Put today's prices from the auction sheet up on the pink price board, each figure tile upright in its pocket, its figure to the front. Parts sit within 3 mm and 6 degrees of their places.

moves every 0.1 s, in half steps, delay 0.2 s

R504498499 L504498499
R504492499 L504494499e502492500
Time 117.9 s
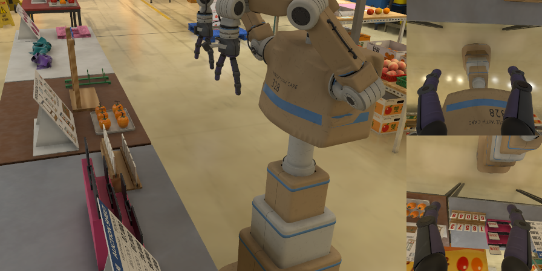C525 R497606648500600500540500408126t500426646i500574647e526537697 L516603570500600500460500592126t500575646i500426647e569541553

R504480499e498484498 L504480499e511474495
R504462499e498468498 L504464499e517454492
R504448499e501456496 L506450499e519444496
R502440498e503450492 L506440499e518442502
R502448498e501454494 L504448499e510450499
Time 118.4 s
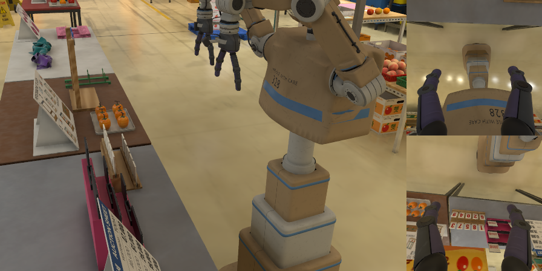C525 R497598648500600500540500408126t500426646i500574647e526531696 L516595570501600500460500592126t500575646i500426647e573533552

R504454499e498456498 L502454498e506452497
R504456499e496458499 L502456498e504452497
R502452498e498456498 L502452498e506450497
R504458499e494458499 L504458499e505452495
R504472499e492468503 L504472499e501460490
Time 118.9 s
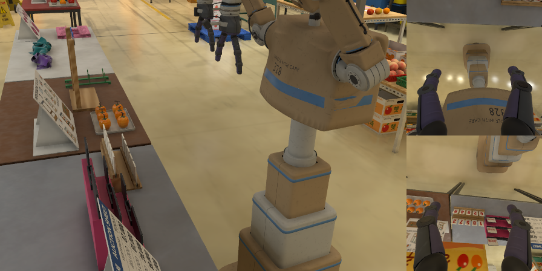C525 R497586648500600500540500408126t500426646i500574647e527519696 L516583570501600500460500592126t500575646i500426647e576519552

Re492486501
hold
L504498499
hold
hold
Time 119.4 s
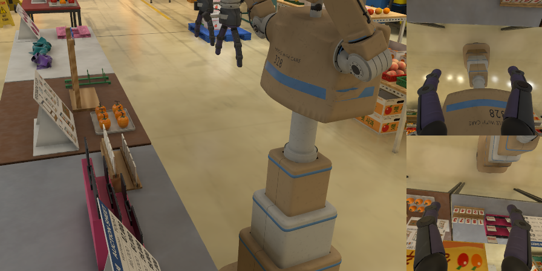C525 R497584648500600500540500408126t500426646i500574647e526515696 L516581570501600500460500592126t500575646i500426647e577514551

hold
B504502500
B509504500
B515507500
B520509499
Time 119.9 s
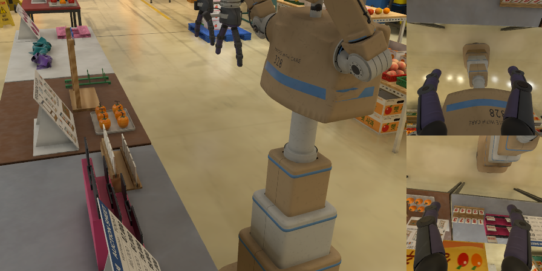C525 R496584647500600500540500408126t500426646i500574647e524515695 L515580569500600500460500592126t500575646i500426647e575514550

B525512499
R504496499 B530514499
B535516499
B539517499
B542519499
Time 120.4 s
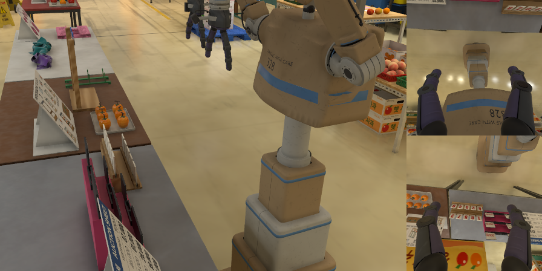C525 R485584634500600500540500408126t500426646i500574647e515515684 L503580556500600500460500592126t500575646i500426647e565514539

B545521499
B546521499
B548522499
B549522499
B549523499
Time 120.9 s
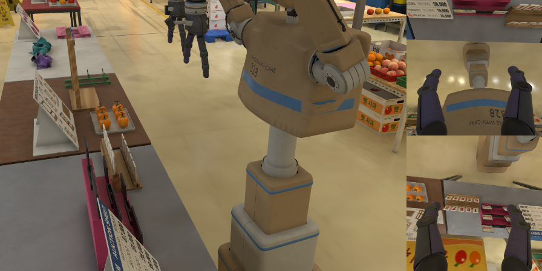C525 R469584617500600500539500408126t500426646i500574647e498515666 L487580539500600500461500592126t500575646i500426647e548514520

B547522499
B547522499
B545520499
B542519500
B539518500
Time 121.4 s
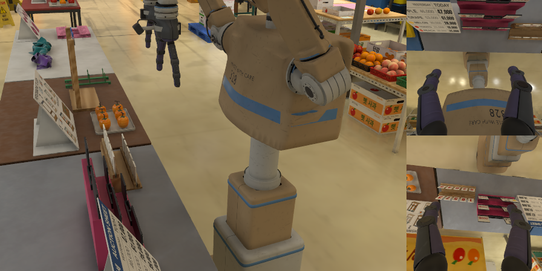C525 R450584596500600500539500408126t500426646i500574647e481515646 L467580518500600500461500592126t500575646i500426647e530514500

B534516499
B530514499
B527512499
B521510500
B516507500
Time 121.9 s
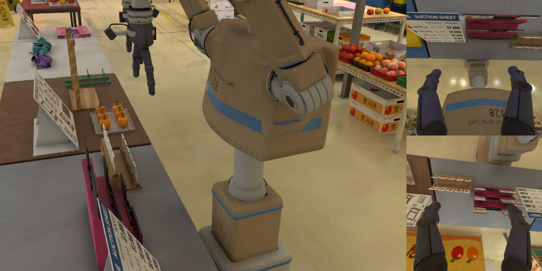C525 R438584583500600500539500408126t500426646i500574647e468515633 L455580505500600500461500592126t500575646i500426647e517514486

B510505500
B505502500
hold
hold
hold
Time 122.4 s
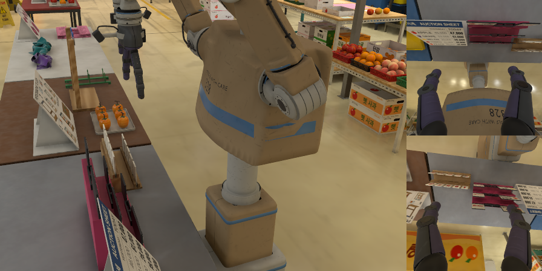C525 R435584580500600500539500408126t500426646i500574647e465515629 L453580502500600500461500592126t500575646i500426647e514514482

hold
hold
hold
hold
hold
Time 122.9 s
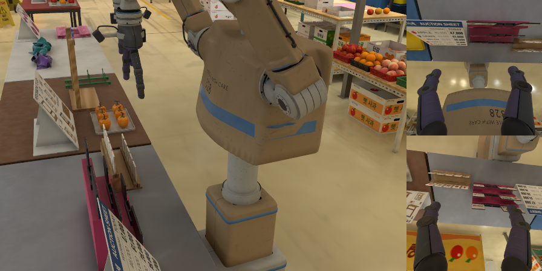C525 R435584580500600500539500408126t500426646i500574647e464515628 L453580502501600500461500592126t500575646i500426647e513514482

Rt500510500i500490500 L514500482
Rt500512500i500488500 L523502460
Rt500511500i500489500 L538504436
Rt500508499i500490499 L546506419e527486429
Rt500506500i500489500 L554506408e525492414
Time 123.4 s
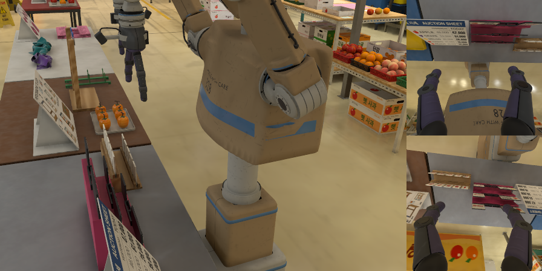C525 R435584580500600500539500408108t500437646i500562647e464515628 L456581495500600500461500592126t500575646i500426647e517512475

Rt500505500i500489500 L554508408e521502412
Rt500506500i500488500 L556508406e525508412
Rt500507500i500489500 L556508406e534508422
Rt500508500i500489500 L554508408
Rt500508500i500488500 L554508408
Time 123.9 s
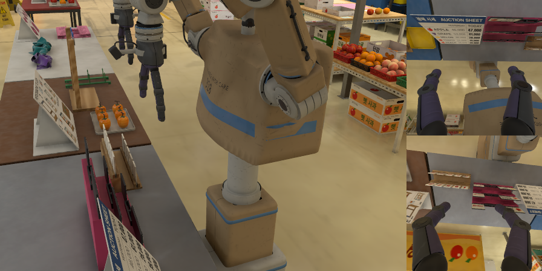C525 R435584580500600500539500408079t500449646i500544647e464515628 L471584469500600501461499592126t500575646i500426647e525512451

Rt500508500i500488500 L554508408
Rt500508500i500488500 L556506406
Rt500508500i500488500 L556506404
Rt500511500i500488500 L554508408e540520456
Rt500512500i500494500 L549508415
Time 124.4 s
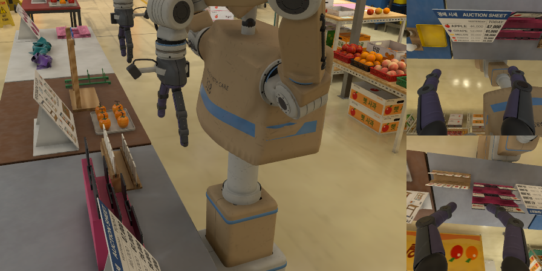C525 R435584580500600500539500408048t500461646i500526647e464515628 L484586445500600501461499592126t500575646i500426647e540514437

Rt500512500i500496500 L541504430
Rt500509500 L530502449
Rt500506498i500487496 L520500466
Rt500505500i500499500 L510498485
Rt500507498i500492497
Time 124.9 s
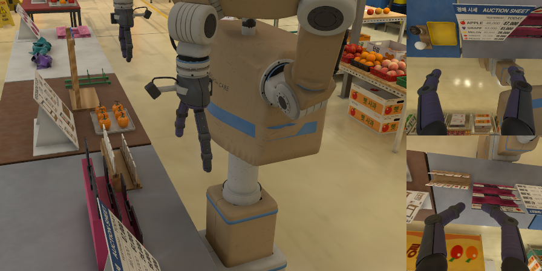C525 R435584580500600500539500408026t500476646i500519646e464515628 L492588431500600501461499592126t500575646i500426647e548518430

Rt500512496i500486494
Rt500500501i500504501
Rt500496502i500509503 L504498500
L504498500
hold
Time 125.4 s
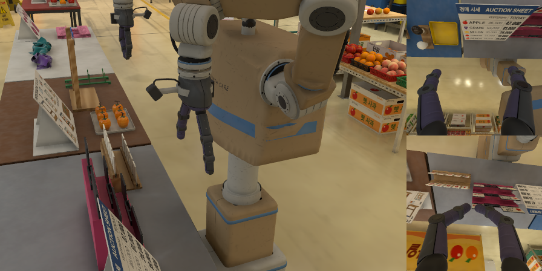C525 R435584580500600500539500408020t500481646i500517646e464515628 L492588430500600500461500592126t500575646i500426647e548518430

R504496502
hold
hold
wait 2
R501496506
R496494516500502504500
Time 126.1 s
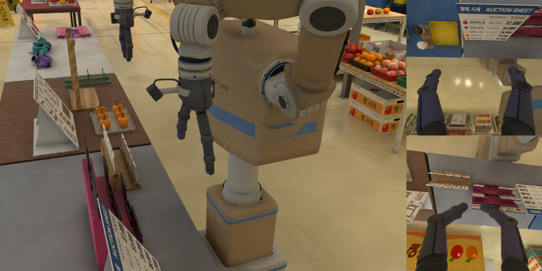C525 R435584580500600500539500408024t500479646i500520646e465515628 L492588430500600500461500592126t500575646i500426647e548518430

R489492527497504506500
R485492537497506508500e517502524
R482490548495506507500e525500529
R479490558495508509500e530504536
R480492566495508509500e531508542
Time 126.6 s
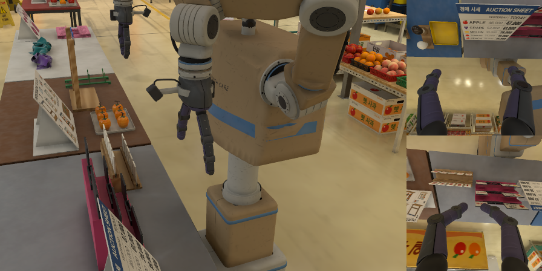C525 R432582587496600498536499407024t500479646i500520646e468516634 L492588430500600500461500592126t500575646i500426647e548518430

R481494576495510511500e534514549
R482498584493508511500e538520555
R485506589491508511500e541528557
R491514590491506509500e541534559
R497524590489504509500e539544561
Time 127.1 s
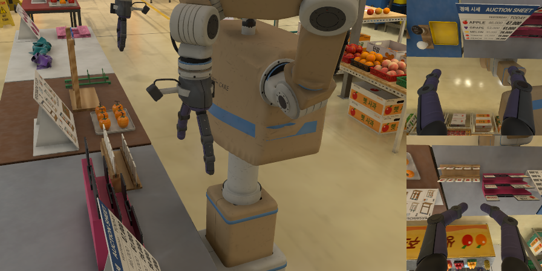C525 R426583609486598490528494404024t500479646i500520646e478521648 L492588430500600500461500592126t500575646i500426647e548518430

R502536585489502507500e537552561
R505550577487498504500e531562560
R508562563488494503500e523570557
R512574550486488502500e518578553
R512582530488482503500e509582545
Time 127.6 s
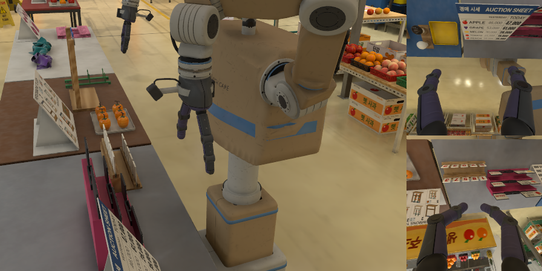C525 R426595628483596476531483406024t500479646i500520646e487536665 L492588430500600500461500592126t500575646i500426647e548518430

R513588510488476501500e495584538
R511590491488470501500e482584528
R511588475490464501500e473584521
R511586459492458503500e462580512
R510578449496454503500e451572502
